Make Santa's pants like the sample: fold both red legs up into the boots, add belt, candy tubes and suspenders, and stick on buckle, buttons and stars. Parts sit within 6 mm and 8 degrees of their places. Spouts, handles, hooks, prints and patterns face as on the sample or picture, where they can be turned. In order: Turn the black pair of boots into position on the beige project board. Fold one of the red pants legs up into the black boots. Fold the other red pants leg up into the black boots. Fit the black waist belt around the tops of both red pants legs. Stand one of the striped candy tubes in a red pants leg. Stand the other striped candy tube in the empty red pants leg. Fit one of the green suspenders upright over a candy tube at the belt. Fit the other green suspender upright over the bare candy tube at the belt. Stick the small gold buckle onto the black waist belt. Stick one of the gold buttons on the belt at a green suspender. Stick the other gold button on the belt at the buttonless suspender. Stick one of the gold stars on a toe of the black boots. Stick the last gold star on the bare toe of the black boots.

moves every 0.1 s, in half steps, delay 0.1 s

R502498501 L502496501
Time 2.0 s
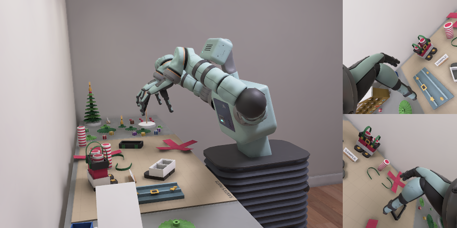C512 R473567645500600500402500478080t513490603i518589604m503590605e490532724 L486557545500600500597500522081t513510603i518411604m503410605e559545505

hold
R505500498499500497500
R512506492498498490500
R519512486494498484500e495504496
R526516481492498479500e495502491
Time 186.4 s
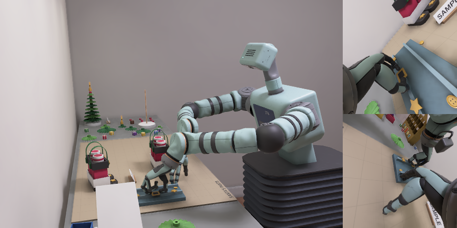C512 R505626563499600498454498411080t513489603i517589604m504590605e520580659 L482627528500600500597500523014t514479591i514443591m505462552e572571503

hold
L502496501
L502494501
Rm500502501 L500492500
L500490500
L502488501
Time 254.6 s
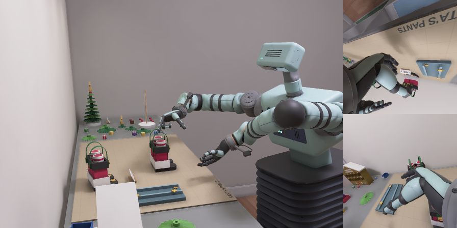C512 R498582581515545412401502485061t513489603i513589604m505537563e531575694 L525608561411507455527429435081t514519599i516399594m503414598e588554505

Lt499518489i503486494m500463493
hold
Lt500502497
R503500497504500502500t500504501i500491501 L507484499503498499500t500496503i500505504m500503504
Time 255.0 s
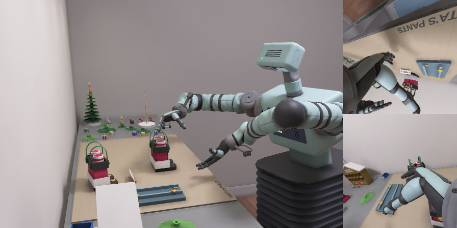C512 R498582581515545412401502485061t513489603i513589604m505537563e531575694 L526608561411507455527429435081t513531590i518390590m503390591e588554505

R503506488518500503500t500508501i500485494 L523446497509494495500t500491507i500511508m500510508
R505516478532498507500t500511497i500484490 L539410495514490493500t500489509i500514510m500512509
R509532465535496509500t500513491i501488487 L546396494517488492500t500491507i500514509m500513509
R506546455535498509500t500512487i501491492 L544392493518488493500i500512507m500512507
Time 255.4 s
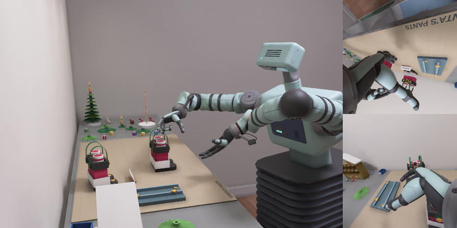C512 R498587576514561422401501483040t513501602i513571595m505537563e527574687 L532593560415515450528433431081t513521598i518403600m503401600e594542503

R504552450535498509500t500510489i501490497 L544392495519486491500t500496502i500507504m500505503e559418490
R505552448535498509500t501511493i501490499 L544394495517486490500t500495502i500504502m500505502e561424494
R506546450535498509500t500510497i500495500 L544394493517488492500t500492504m500501500e566436494
R505538452535500509500t501510499i501495500 L544396493517488490500t500481506i500508502m500505501
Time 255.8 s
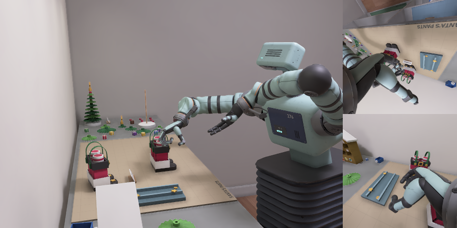C512 R498599566511580442402500482021t514515591i514560592m505537563e521576670 L542571559421528446531441425081t513515601i518410604m503409604e608525501

R505524452535500509500t500503500i501497499 L543404492519486491500t500497501i500501500m500502501
R506518455535498509500t500496500i500499500 L539418491522484490500t500492502i500505502m500503501
R506518457535498509500t500499500i500498500 L533434488523484488500t500505499i500496500m500499501
R506526457535498509500t501503500 L532450487523482488500t500504499
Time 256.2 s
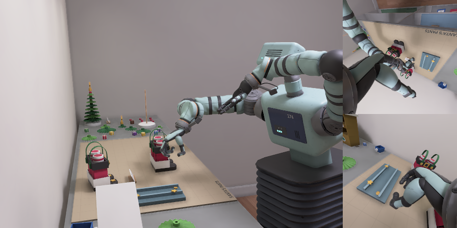C512 R499606557506594466402499480018t514516591i514558592m505537563e519573651 L550554557430543443534451420081t513506604i518413605m503411605e621517499

R506544457535498509500t500504500 L529466484524482489500m500499500
R506564457535498511500t500505500 L523480482527482488500
R506578457535498511500t500507498i501493497m500500499 L516488478528480486500
R505576463529498508500t500499500i500499500 L507492475529480484500
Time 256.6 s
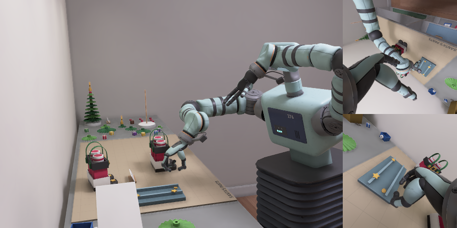C512 R499622547499600495403498478009t514523590i515553590m505537562e522576632 L555550552445563445543465417081t513511603i518412605m503410605e627517497

R503544482515498504500t500501499i500498499 L491494470526480485500
R502512496504500502500t500499500i499503501m500500501 L475494467526480485500
Rt500501500 L459494465528480486500
R503496503 L445496461528480486500
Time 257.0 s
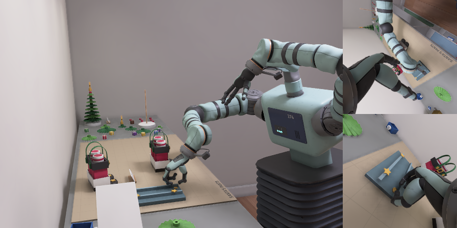C512 R499626545498600500403498478010t514523590i515555591m505537562e524578626 L550549545459578452551476417081t513511603i518412605m503410605e627520494

R503496503500500500500 L434496456528480486500
L427496453528480486500e458518506
L426496450527480488500e452518510
R502496501 L425494452527480488500e449520513
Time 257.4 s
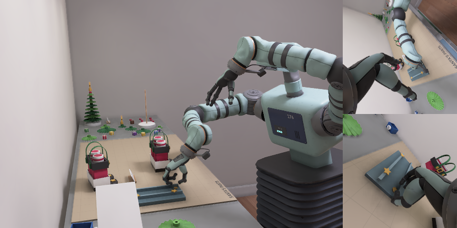C512 R499626545498600500403498478010t514523590i514556591m505537563e523578626 L535550535476591466561487422081t513511603i518412605m503410605e619524495

L427498453527480488500
L432504455524482489500
L440516461522484490500
L450532470519486491500
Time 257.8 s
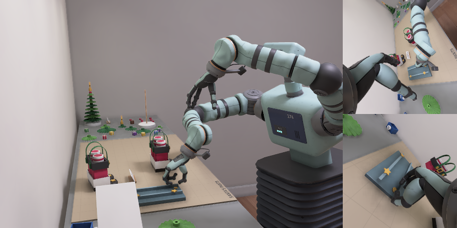C512 R499626545498600500403498478010t514523590i514556591m505537563e524578626 L520552525489598482570495429081t513511603i518412605m503410605e607529498

L462550477516488494500
L476568485511490496500
L489584491508492497500e490542483
L497596497505496498500e496542479
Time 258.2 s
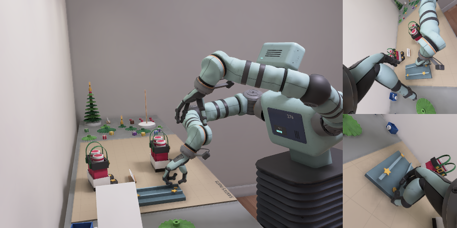C512 R499626545498600500403498478010t514523590i514556591m505537563e524578626 L514567521495600491576498435081t513511603i518412605m503410605e603537497

L500602500505496498500e496548479
R501496503 L501604503505496498500e495550481
L501604503505498498500e494552484
L502604501505498498500e490556487
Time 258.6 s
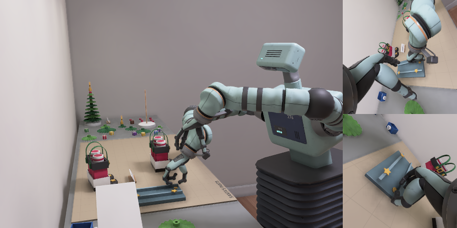C512 R499626545498600500403498478010t514523590i514556591m505537563e523578626 L514591521497600495577499436081t513511603i518412605m503410605e603547492

L502604501505496498500e491556490
L503606503505496498500e487558494
L501604503505496498500
L501590503
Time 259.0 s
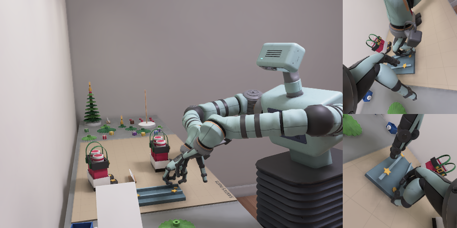C512 R499625545498600500403498478010t514523590i514556591m505537563e524578626 L514614521500600499579500438081t513511603i518412605m503410605e601559490

L504550502503498499500
hold
hold
L501496503
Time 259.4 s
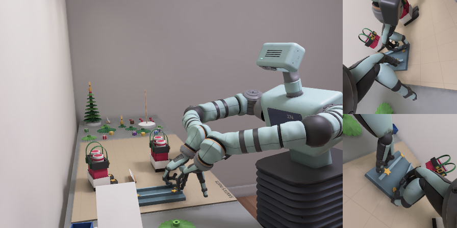C512 R499625545498600500403498478010t514523590i514556591m505537563e524578626 L514621521500600500579500439081t513511603i518412605m503410605e601563490

hold
hold
hold
hold
hold
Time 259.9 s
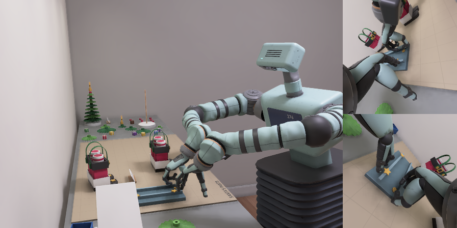C512 R499626545498600500403498478010t514523590i514556591m505537563e524578626 L514621521500600500579500439081t513511603i518412605m503410605e601563490

hold
R501496503 L501496503
R500496504
hold
L503496503
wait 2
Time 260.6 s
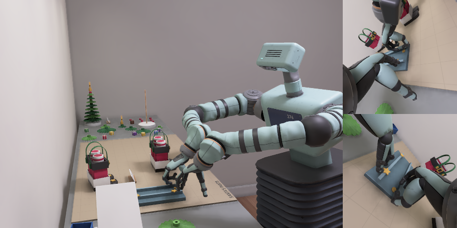C512 R499625546498600500403498478010t514523590i514556591m505537563e523578627 L514621521500600500579500439081t513511603i518412605m503410605e601563490

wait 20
R502498501
R504502502 L502508501
R504506500 L504518502
R504508500 L504520502
R504508502 L502518501
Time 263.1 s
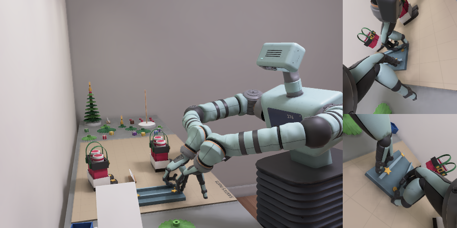C512 R499627545498600500403498478010t514523590i514556591m505537563e524579626 L514625521500600500579500439081t513511603i518412605m503410605e601565490

R502510501 L501514503
R501510503 L503508503
L503506503
L501506503
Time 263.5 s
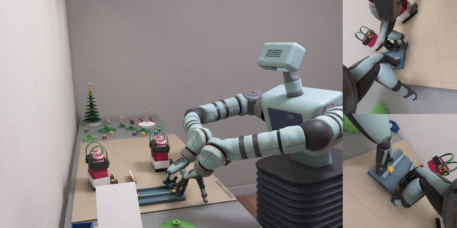C512 R500629545498600500403498478010t514523590i514556591m505537563e524580626 L514626521499600501579501439081t513511603i518412605m503410605e601566490

hold
hold
Lm500500501
hold
hold
hold
Lm500499501
hold
hold
Lm500499501
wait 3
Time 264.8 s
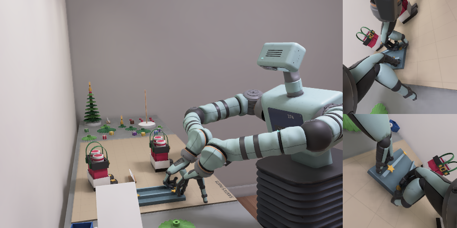C512 R500629545498600500403498478010t514523590i514556591m505537563e524581626 L514626521498600501579502439081t513511603i518412605m503411605e601567490

L501506503497500497500
hold
hold
Lm500498501
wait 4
R499500502
R499502502
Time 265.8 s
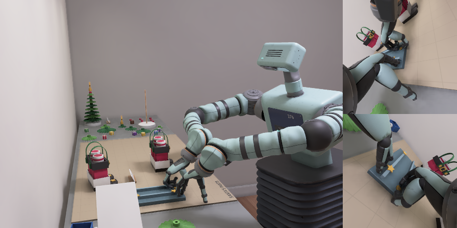C512 R500630545498600500403498478010t514523590i514556591m505537563e524581626 L514626521498600501579502439081t513511603i518412605m504411606e601566490

Lm500497500
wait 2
Rt501499501
Ri500501501
Rt501502501i500498501
Rt500505500i500496500 Lm500497499
Ri500495500
hold
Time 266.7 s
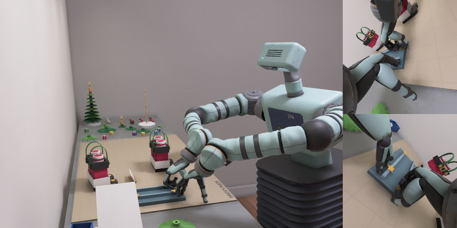C512 R499630545498600500403498478006t514526590i515553591m505537563e524581626 L514626521498600501580502439081t513511603i518412605m504410605e601566490

hold
Rt500499499m500500499 Lm499497500
Rt501501499i501496499m500500497
hold
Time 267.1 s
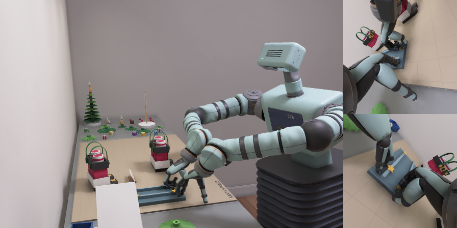C512 R499630545498600500403498478004t514527590i515551591m505537561e524581626 L514626521498600501579502439081t513511603i518412605m504410605e601566490

Rt501502499m500500497
Rt500503499i500497499m500500497
Lm500497501
Rm500500497
hold
Rm500500498
Rm500501498 Lm499497500
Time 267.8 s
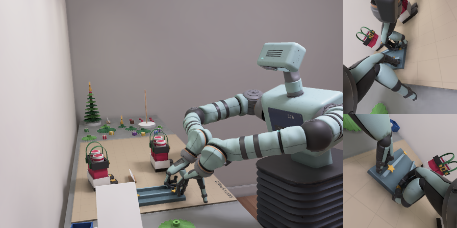C512 R500630545498600500403498478003t515528590i515550591m505538554e524581626 L514626521498600501579502439081t513511603i518412605m503410605e601566490

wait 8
Lm499496500
hold
hold
hold
hold
hold
hold
hold
Lm500496499
hold
L501506503
R501498503499500502500
R504498502497500507500
R504496502497498512500 Lm499497500
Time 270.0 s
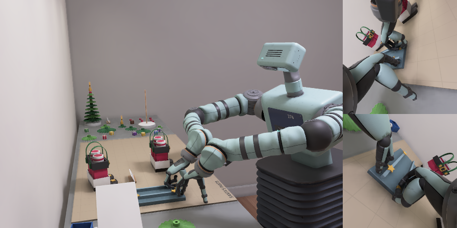C512 R500630545496600499403495478003t515528590i515550591m505538554e524581627 L514626521498600501579502439081t513511603i518412605m504410605e601566490

R506496502496500514500i501496499
R506496502496500514500
R507498503497500512500e500498500 Lm499497501
R507496503497500512500
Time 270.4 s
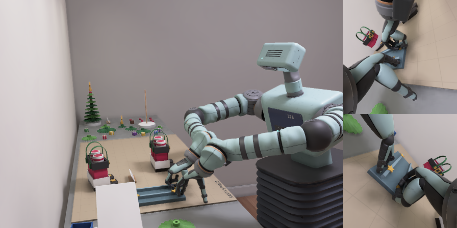C512 R500629545484599496404484478002t515530589i515552593m505538554e524581627 L514626521498600501579502439081t513511603i518412605m504410605e601566490

R506496502497500507500t500501500
R506494502498500504500i500496497m500500501
R506492502t500498502i500499499m500498507 Lm499496500
R504490502i500498498
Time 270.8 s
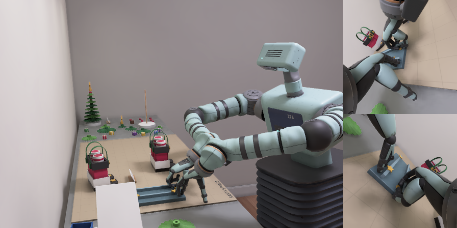C512 R501628546482598496404481478002t515529590i515551592m505536558e524581627 L514626521498600501579502439081t513511603i518412605m503410605e601566489

R499488502m500499506
R499490502m500501503
hold
hold
